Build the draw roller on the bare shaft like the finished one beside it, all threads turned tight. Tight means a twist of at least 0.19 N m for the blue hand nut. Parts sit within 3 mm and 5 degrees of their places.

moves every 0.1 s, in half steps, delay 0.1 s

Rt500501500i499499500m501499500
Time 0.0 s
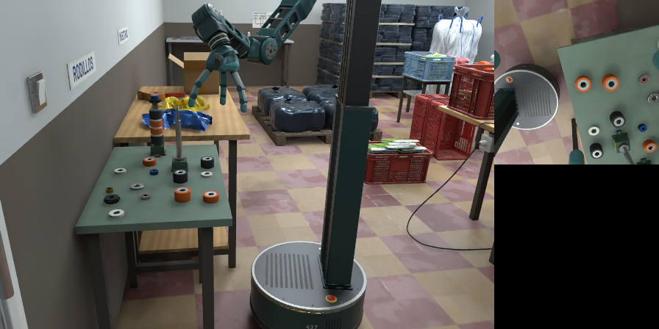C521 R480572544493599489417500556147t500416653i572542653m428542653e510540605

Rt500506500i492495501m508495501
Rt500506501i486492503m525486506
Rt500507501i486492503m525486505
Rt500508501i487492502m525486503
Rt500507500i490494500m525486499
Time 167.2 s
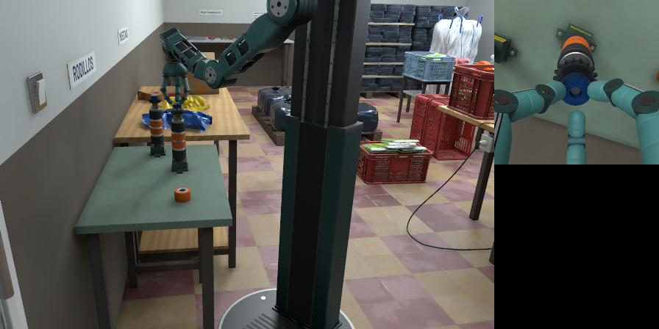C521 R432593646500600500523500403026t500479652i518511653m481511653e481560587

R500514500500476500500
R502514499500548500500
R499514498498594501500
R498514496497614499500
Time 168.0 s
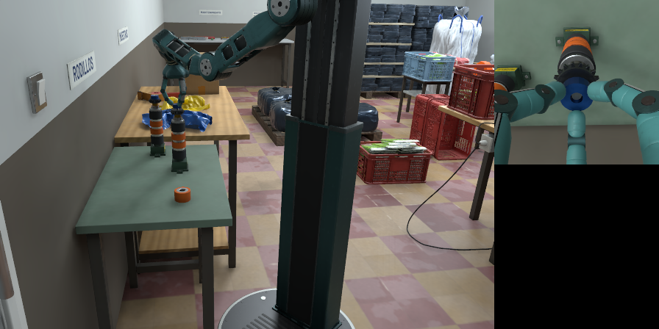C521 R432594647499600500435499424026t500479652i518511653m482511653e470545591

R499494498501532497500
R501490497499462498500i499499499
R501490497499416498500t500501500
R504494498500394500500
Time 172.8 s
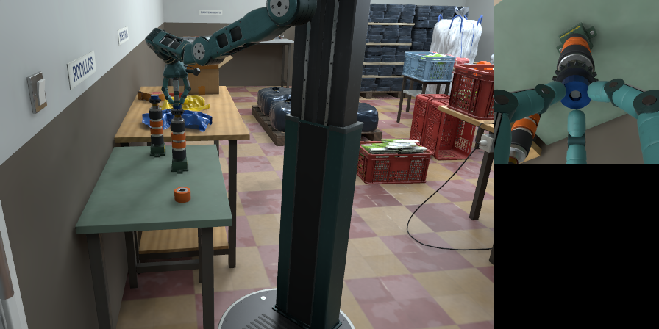C521 R432594646500600500428500430025t500479653i518510652m482510652e470545591

R504494498500390500500t500501500i500500501m500500501
R504498500502384499500
R503500501502382499500
R503506501502392499500
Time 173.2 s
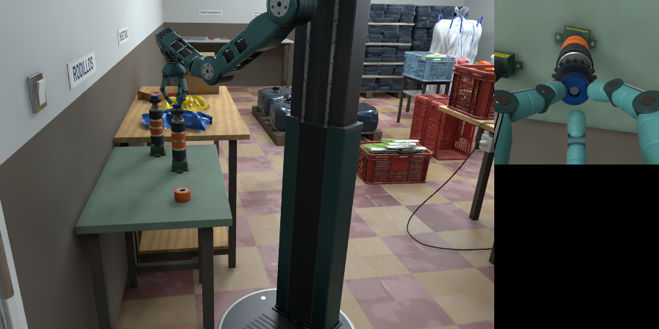C521 R432593646500600500501500400025t500479653i518511653m482510653e479559587

R501512502500412500500
R500514500500476500500
R502514499500548500500
R501516497498594501500
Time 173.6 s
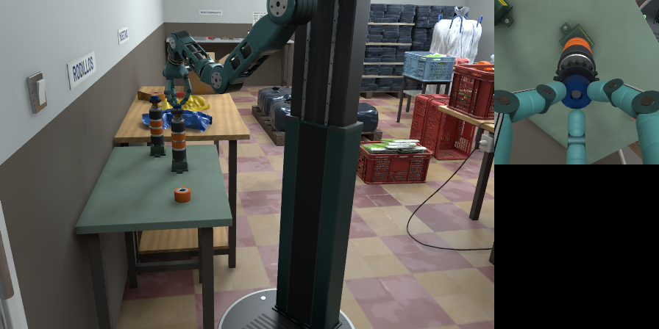C521 R432594646500600501539501408024t500480653i518510653m482510653e482561587

R499514498497614499500
R499514498497620499500t500500499
R499514498499620498500
R499508498499612498500m500500499
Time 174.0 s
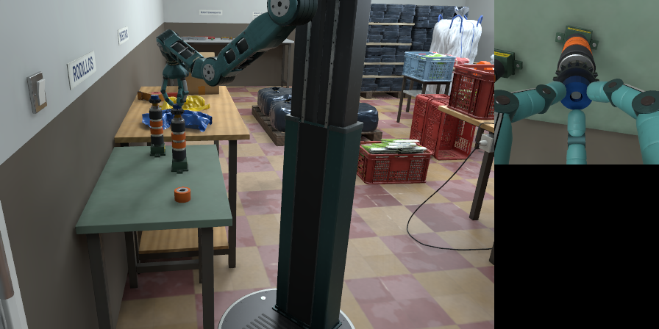C521 R432595647498600500460499408024t500479652i518510652m482510653e473550589

R499500498498592496500
R501494497500528496500
R501490497501460497500t500500501
R501490497500414500500
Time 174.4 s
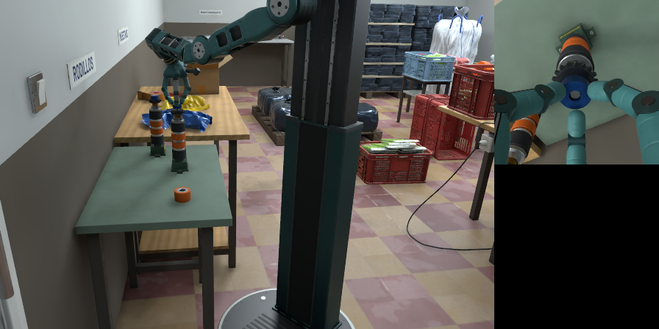C521 R432594647500600500428500431025t500479652i518511653m482510652e470545591

R504492498500392500500m500500501
R506498499500384500500
R503500501500382500500
R501506502502392499500
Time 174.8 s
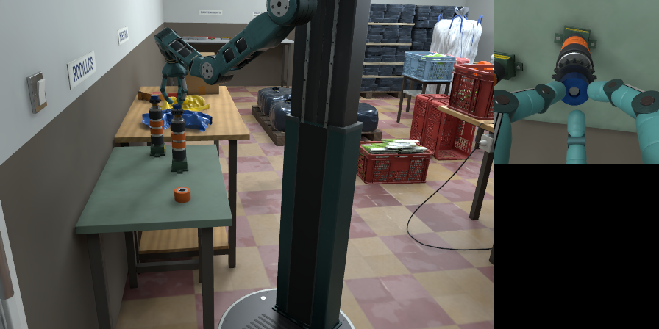C521 R432593646500600499499499400025t500479653i518510653m482510653e479558587

R501512502503408501500
R502514499501468502500
R502514499498542501500
R499516498497590499500
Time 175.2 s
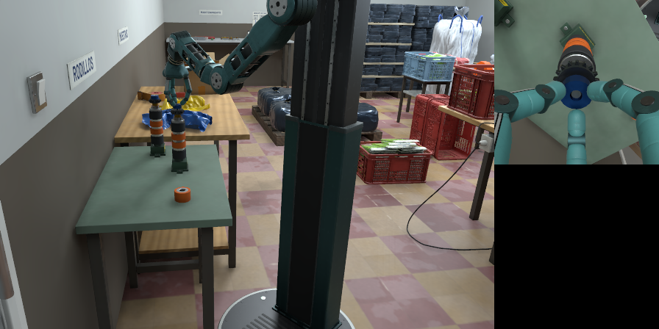C521 R432594647499600500534501406025t500479653i518510652m482510653e482561587

R499514498497612499500
R498514496499620498500
R497512499499622498500m500500499
R499508498499612498500t500501499
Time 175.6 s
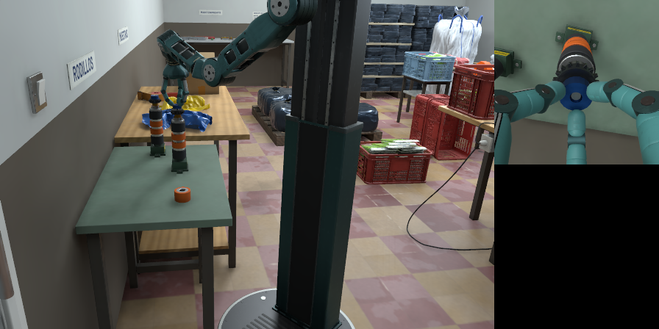C521 R432595646499600500462500408025t500479653i518510652m482510653e473550589

R499502498499594498500
R499496498501534497500i501501501
R501490497501466497500
R503490497501452497500t500501500
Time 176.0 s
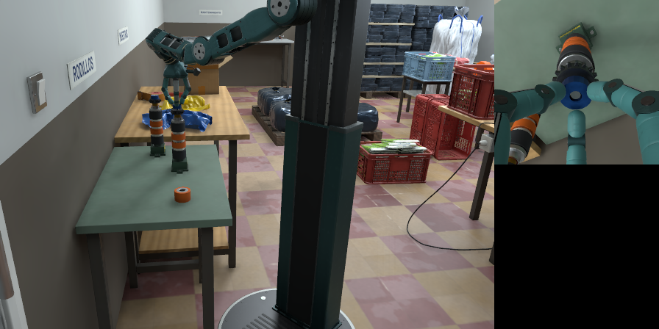C521 R432594647500600500427500432025t500479652i518511653m482510652e470544591

Rm500500501
R502496499500496500500t500500501
hold
R499500503500498500500
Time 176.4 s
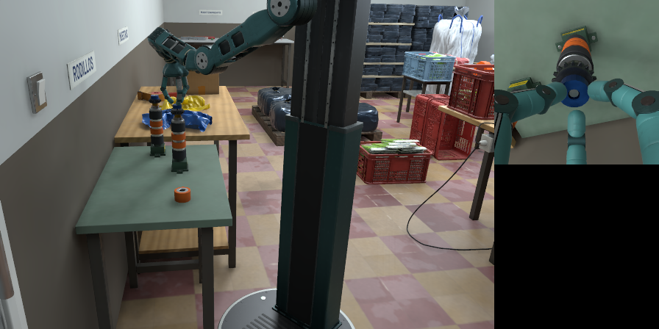C521 R432593646500600500440500420025t500480652i518511653m482511653e471547590

R500502500500468500500i500500499
R501502497500424500500
R504500498500400500500
R502498499500392500500
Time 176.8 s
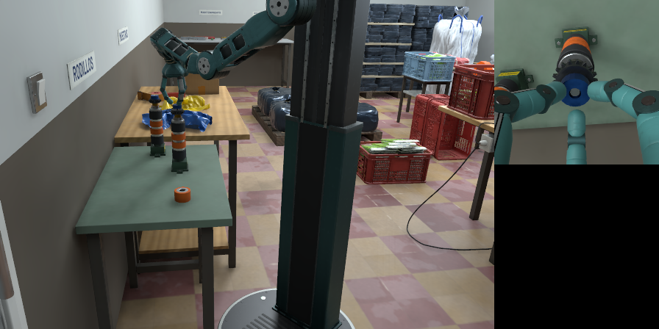C521 R432593646500600500482500402025t500480653i518511652m482510653e476556587

R503504501500392500500
R501512502500394500500
R501516502500450500500
R500516500500530500500
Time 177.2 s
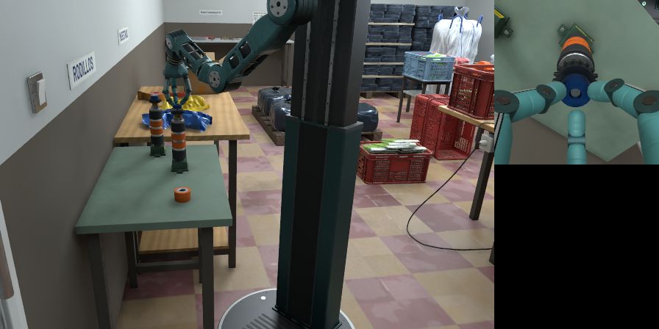C521 R432594647500600500545500411024t500480652i518511652m482510653e483562587

R501514497500586500500t500499500
R501514497497612499500i499500501
R499512498497618499500t500499500m500500499
R499512498499620498500
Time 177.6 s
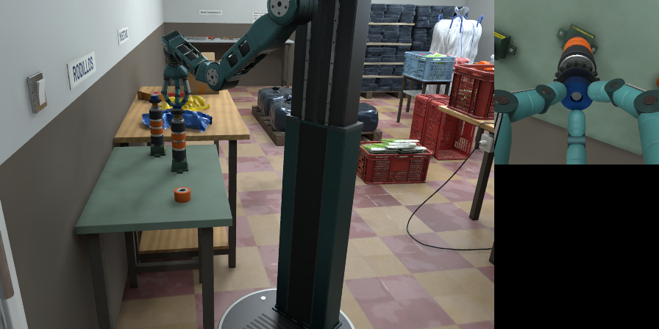C521 R432595647499600500485500401025t500479652i519511652m482511653e476555588

R501508497499614498500
R501500497499600498500
R501494497498542496500i498499499m502499499
R501490497501470497500t500504498i494496497m506497498
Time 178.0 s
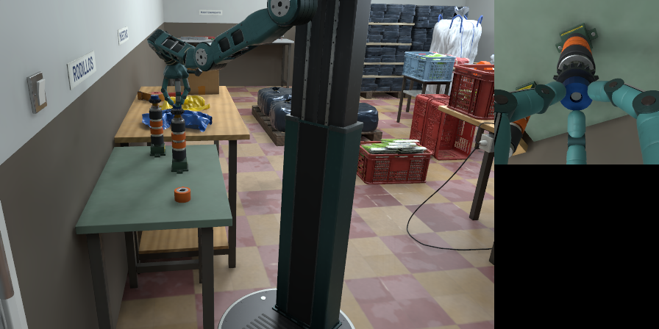C521 R432594647499600500423499436025t500479652i518510653m482510652e469541593

R501490497502420499500t500506498i492495496m508496497
R503494497500396500500t500500501i502501501m499501501
R504496498499386498500
R503500501500382500500
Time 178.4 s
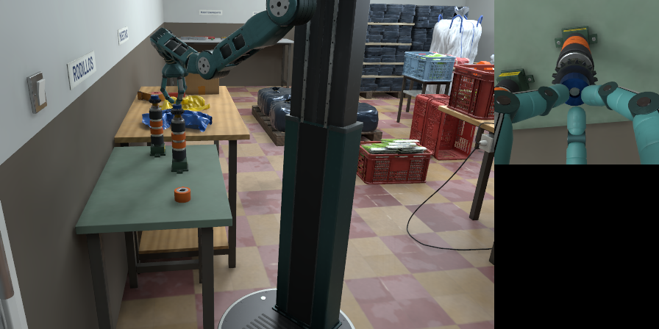C521 R432593646500600500484500401020t500481652i516509652m484509651e476556588

R502504504500390500500i502501501
R501510502502400499500
R501514502503454501500
R502516499500530500500
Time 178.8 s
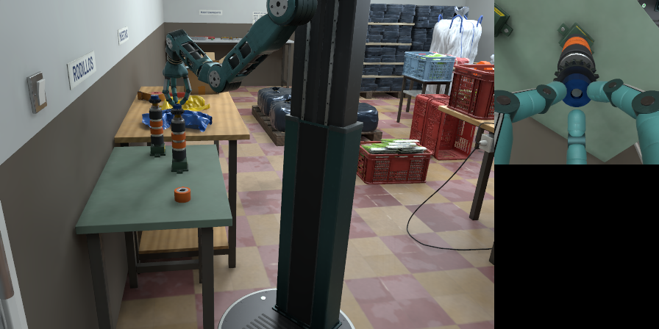C521 R432594647500600501547500412024t500480653i518510652m483510652e483562587

R501516497497584499500
R499516498497608499500
R497516499499618498500t500500499i502501501
R499514498499622498500
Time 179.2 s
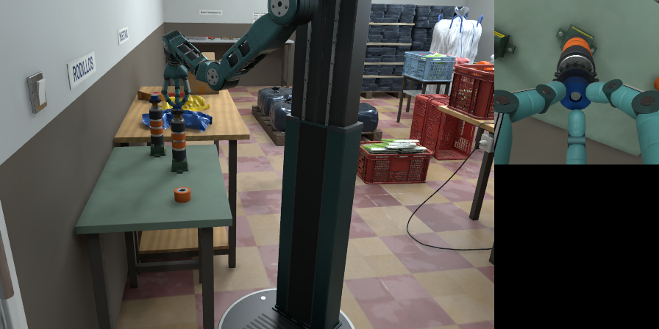C521 R432595647499600500488500401024t500479653i517510652m482510652e476555588

R499510498500614500500i502501502
R499504498499602498500
R499496498499552498500
R501490497501480497500
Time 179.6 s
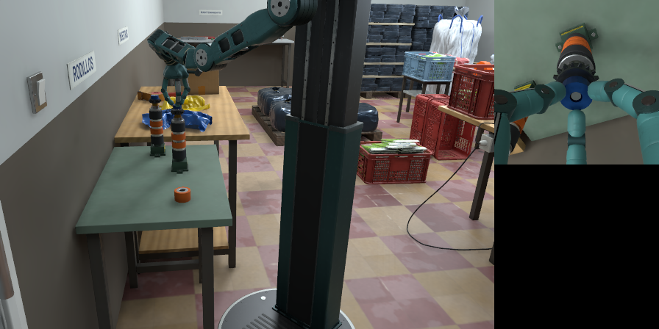C521 R432595647499600500423499436026t500479652i519511653m482510652e469540593

R503490497501428497500i499499499
R503492497500400500500
R504496498500386500500
R503498501502382499500t500500501
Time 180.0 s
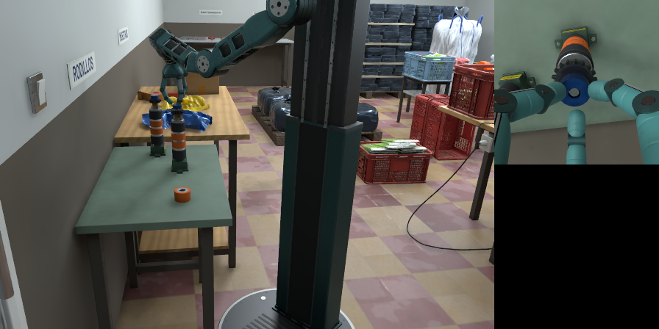C521 R432593646499600499469499405025t500479652i518511653m482510652e476555588

R503502503502388499500
R501510502500400500500
R501514502500442500500
R502514499500514500500
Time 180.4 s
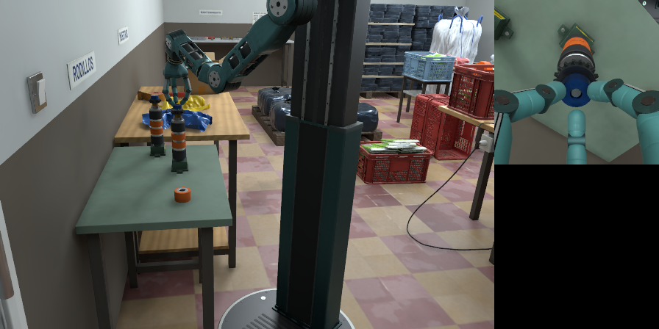C521 R432594646500600500544500410024t500479653i518510652m482510652e483562587

R501516497498574501500
R499516498498604501500
R497514499497618499500t500500499
R497514499499622498500i501501502
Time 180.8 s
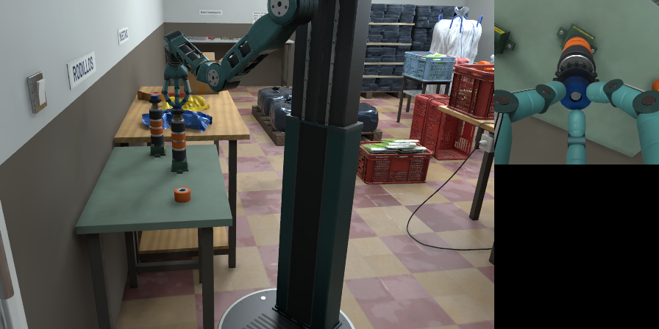C521 R432595647499600500481500402024t500479653i517510651m482510652e476556588

R499512498499616498500
R499504498499606498500
R499498498499564498500t500501500
R500494500501494497500i502501502
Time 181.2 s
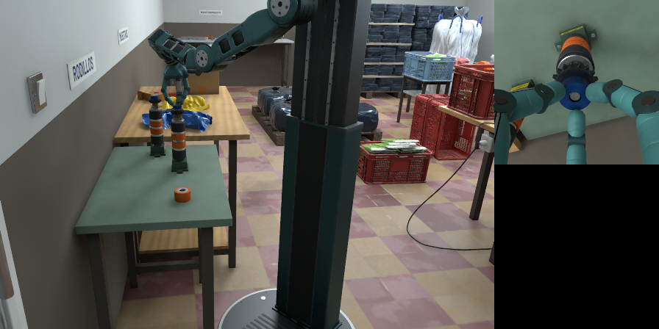C521 R432595646499600500424499435025t500478652i518510652m482510652e469541593

R502490499501452497500
R503490497501462497500i500500499
hold
Ri499500499
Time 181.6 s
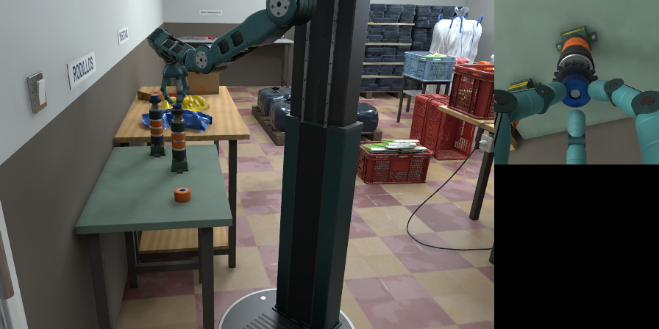C521 R432593646501600500440500420025t500479652i519511653m482510652e471547590

hold
hold
hold
R502500499
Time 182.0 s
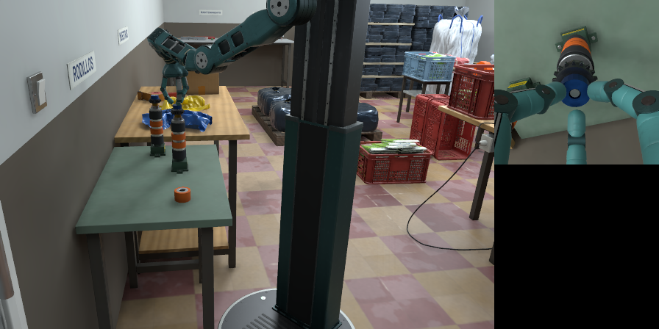C521 R432593646501600500440500420024t500479652i518510652m482510652e471547590

R500500500
hold
hold
hold
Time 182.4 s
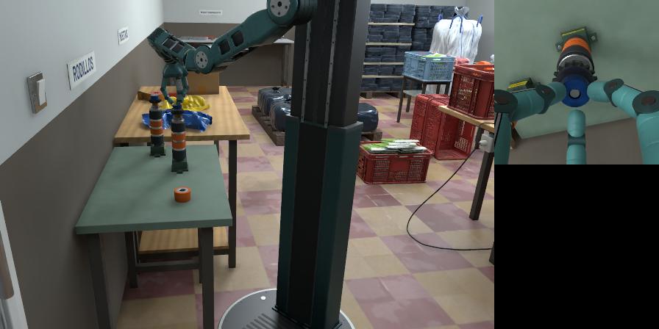C521 R432593646501600500440500420024t500479652i518510652m482510652e471546590

R500500500501456502500
R502500499498410501500
R504502498500392500500
R503500501500390500500
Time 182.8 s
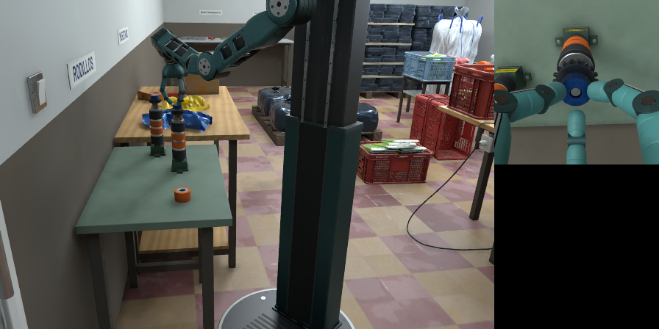C521 R431593646500600499478499402024t500479652i518510652m482510652e476556588

R503506501500392500500
R501512502501406502500
R503516501501474502500
R502516499500548500500
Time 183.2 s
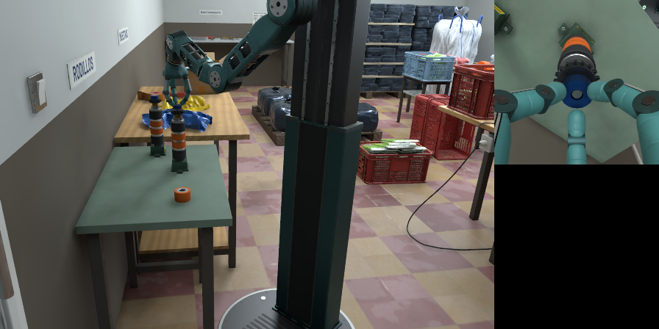C521 R432595647499600500543500410024t500480652i518510652m482510652e483562587

R498514496499594498500
R497514497499616498500t500500501
R497514499499622498500
R499512498499620498500
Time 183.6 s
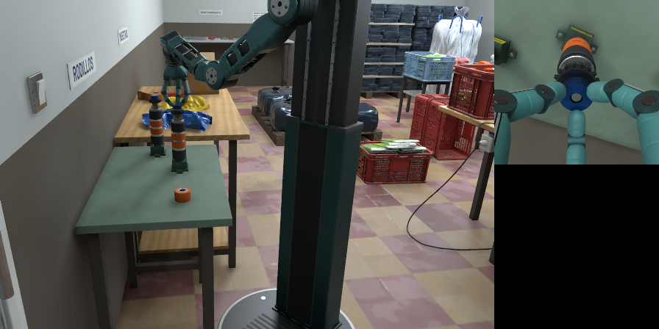C521 R432595647499600500479500402025t500479652i518510652m482510652e475553588

R499508498499608498500i501500501
R499502498499588498500
R499496498499528498500
R499490498501462497500i500500501
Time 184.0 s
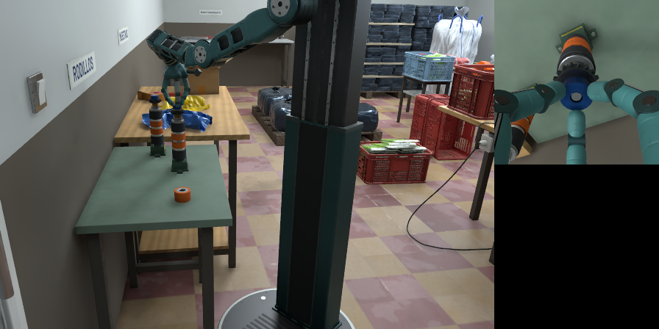C521 R432595647499600500424499435026t500478653i519511653m482510652e469540593

R501492497502416499500
R503496497500394500500
R506498498500384500500i499500499
R504498500502382499500
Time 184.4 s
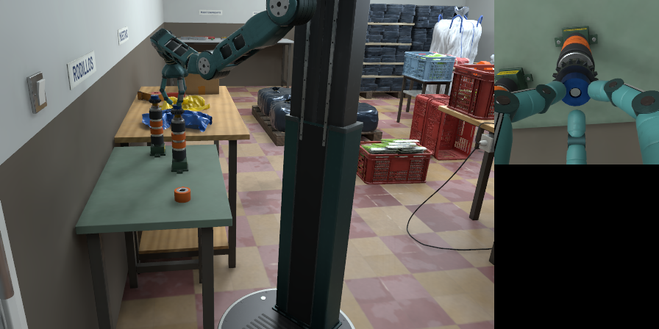C521 R431594646500600499476499403025t500479653i519511653m482510652e476556588

R503504503502392499500
R501510502500406500500
R500514500500462500500
R502516499500536500500
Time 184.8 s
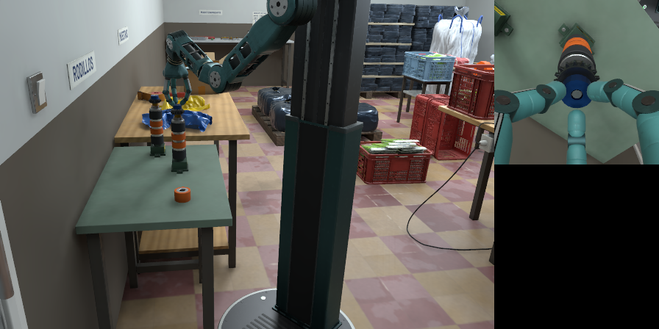C521 R432595647500600500547500412024t500479653i518510652m482510652e483562587

R499518498498586501500t500500499
R497516499497610499500i501500501
R497514497499620498500
R497514499499622498500i501501502
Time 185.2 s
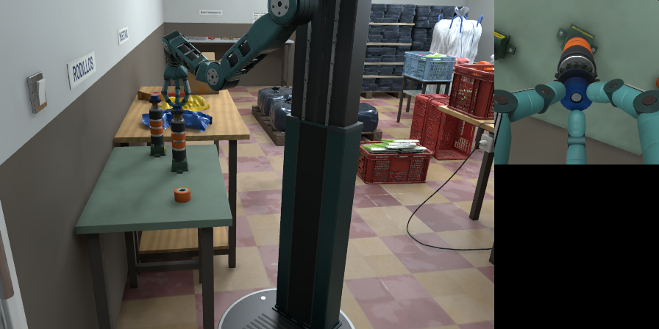C521 R432595647499600500475500403025t500479652i517510651m482510652e476555588

R499510498499612498500
R499504498499598498500
R499498498501548497500i501500502
R501492497501480497500
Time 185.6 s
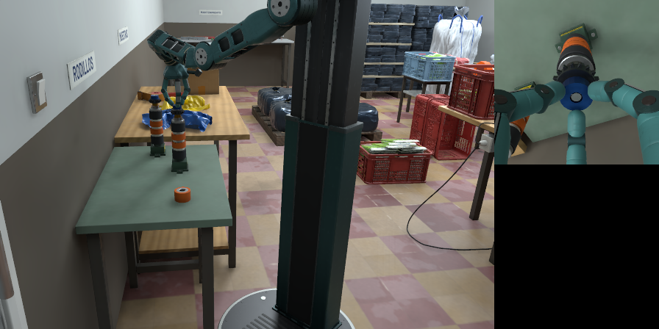C521 R432595647499600500423499437026t500478652i519511653m482510652e469540593

R501490497499432498500t500502500
R501492497500404500500
R504496498502388499500i499499499
R504500500502382499500t500499500
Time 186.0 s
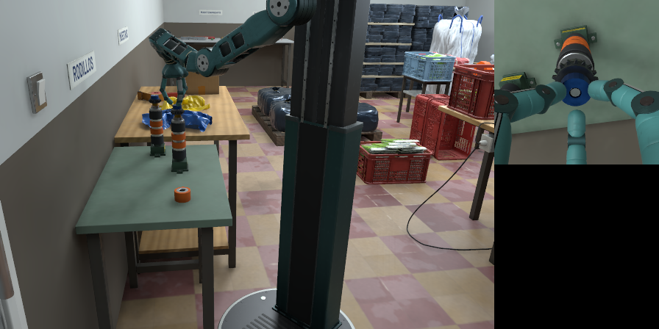C521 R431594646500600500477500403025t500480652i519511654m482510652e475555588

R503502501502386499500
R501508502500398500500
R501514502500434500500
R502514499500506500500
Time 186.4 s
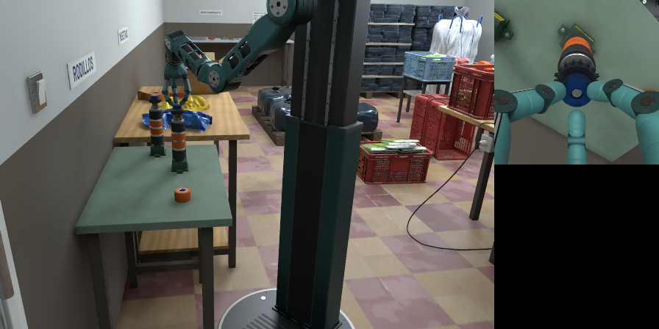C521 R432594647500600500546500411024t500479652i517510652m482510652e483562587

R501518497498570501500
R497518499498604501500i502501501
R496514500499616498500
R497514499499622498500t500500501
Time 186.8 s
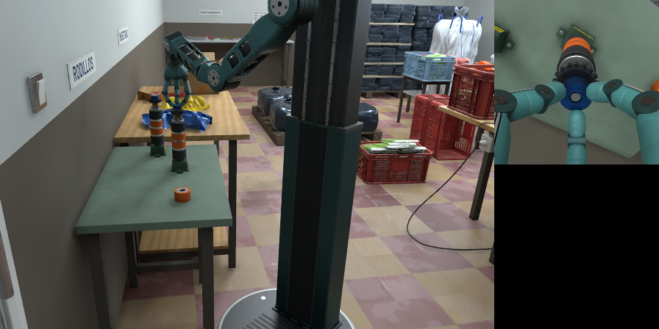C521 R432595647499600500494500400024t500479652i518510652m482510652e477556588

R499512498499616498500i501501501
R499504498499604498500
R499500498499574498500t500500501i500500501
R501494497499508498500
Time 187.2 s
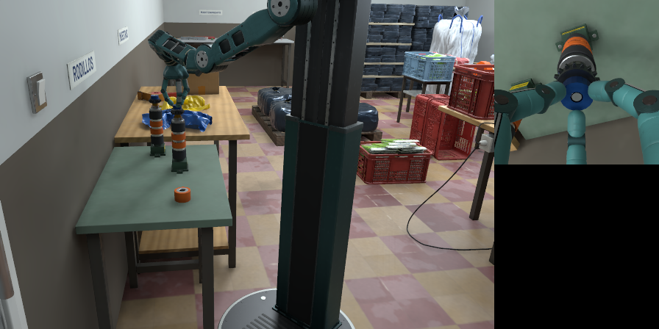C521 R432595647499600500423499437026t500479653i520511653m482510652e468540593

R503490497499456498500
R503492497501458497500i499499500
R503496497501482497500
Ri499499499
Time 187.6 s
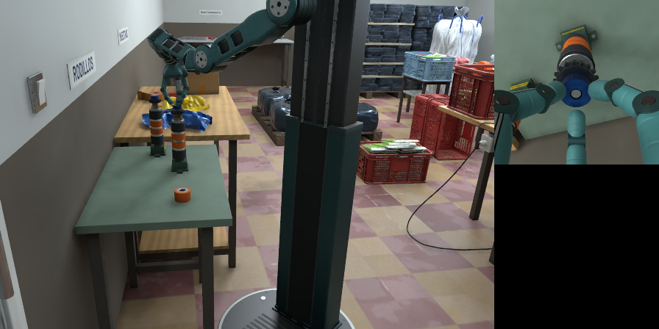C521 R432594646500600500439500421025t500479653i519511653m482510652e471546590

Rt500500499
R499500503
hold
R500498500501480502500
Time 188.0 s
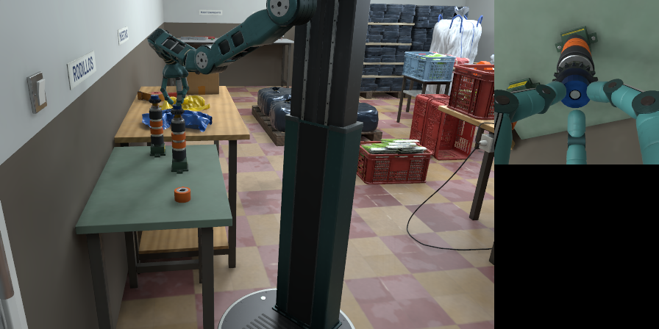C521 R432594647501600500440500420024t500479652i518510652m482510652e471546590

R499500498501438502500
R501500497500404500500
R502500499500392500500
R503504501500392500500
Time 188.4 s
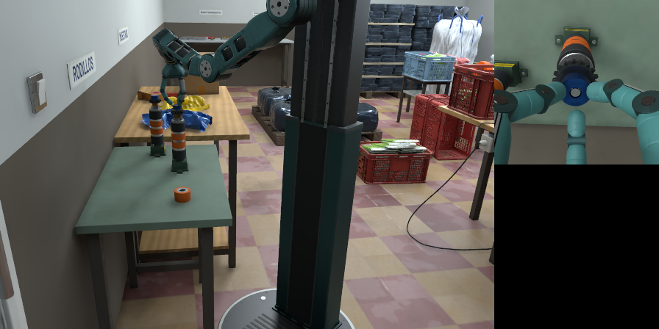C521 R431594646500600500497500400024t500479652i518510652m482510652e477557587

R503510501500392500500
R503514501502428499500
R503514501500506500500
R499518498498572501500i501501501
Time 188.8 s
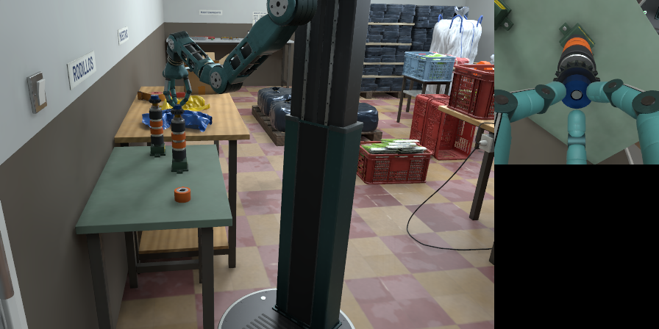C521 R432595647500600500539500408024t500479652i517510651m482510652e482561587

R497516499498604501500i502501502
R497516497499618498500
R497516499499622498500t500500501
R497512499499616498500i503502503
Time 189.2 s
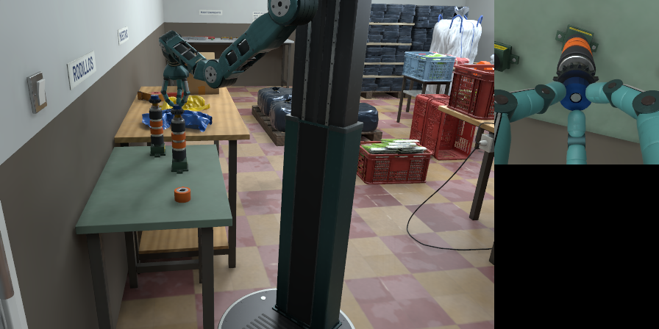C521 R432595647499600500470500404024t500479652i517510651m482510652e474552589

R498506501499602498500
R497502499501566497500i503502503
R501496497501502497500
R503492497499446498500
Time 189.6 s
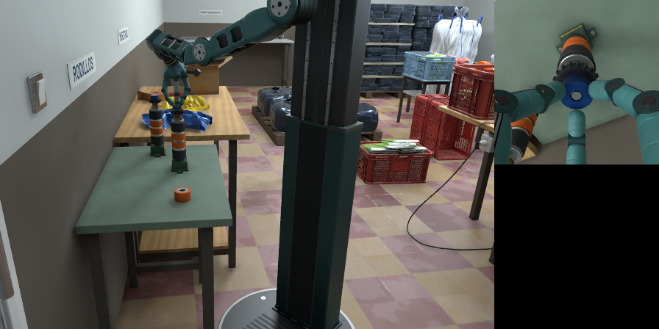C521 R431595647499600500423500436027t500479653i520512654m482510652e469542592

R503492497500410500500i499499499
R503496497500392500500i498499498
R504500498502384499500i498499498
R503500501502384499500
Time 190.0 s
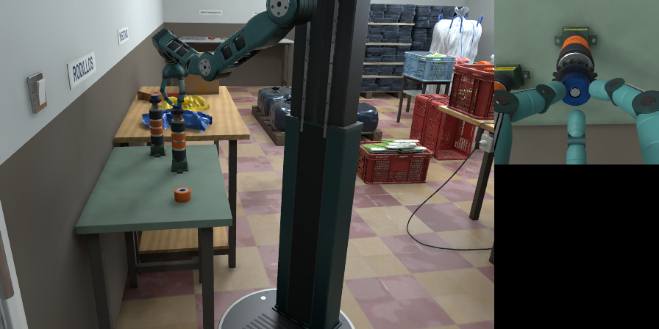C521 R432594646500600499481499402026t500479653i519511653m482510652e477557587

R503506501502392499500
R501512502500416500500
R500516500500484500500
R502516499500554500500t500500499
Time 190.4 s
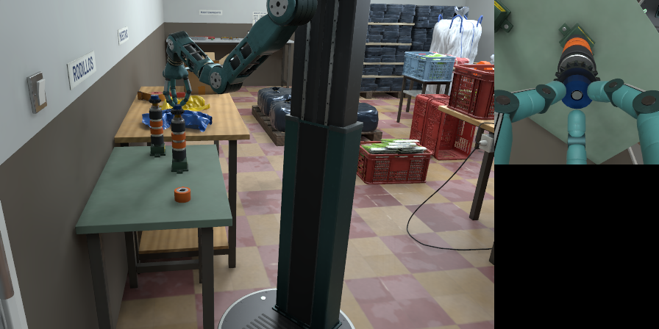C521 R432595647500600501543501410025t500479653i518510652m482510652e483562587

R499516498497596499500i500500501
R497514499497614499500
R499514498499620498500
R499512498499620498500t500502500
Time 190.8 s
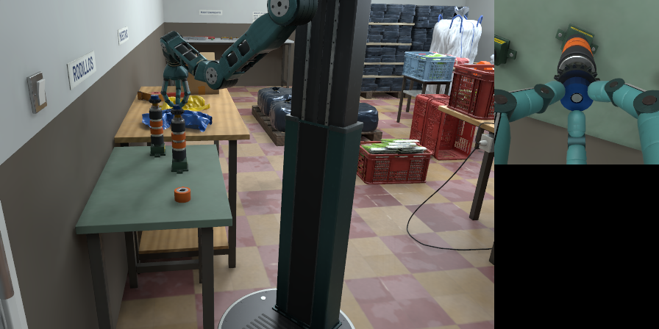C521 R432596647499600500479500402027t500478652i519511653m482511652e475554588

R499504498499610498500
R500490500501588497500i496498499
R501484497501526497500t500505499m502499500
R501482497502462499500i495497498m503498499
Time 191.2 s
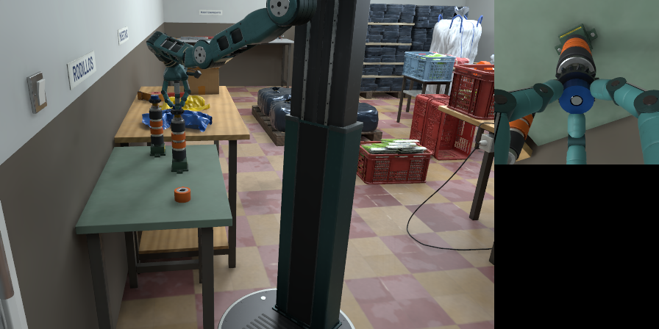C521 R432596647500600500421500438030t500476653i521512654m480511653e468540593

R501488497500418500500t500505498
R501494497500394500500i498499499m501500500
R503500501500386500500t500499500i501500500
R503502501500382500500t500498501
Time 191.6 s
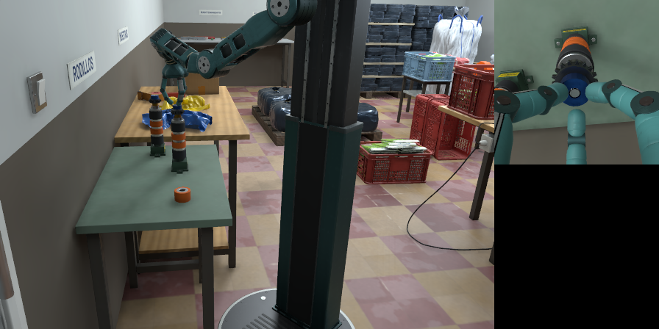C521 R431594646500600500474500404021t500482651i516509652m483510652e476556588

R503504501502390499500
R503510501502402499500
R503514501500454500500t500499500
R500516500500528500500
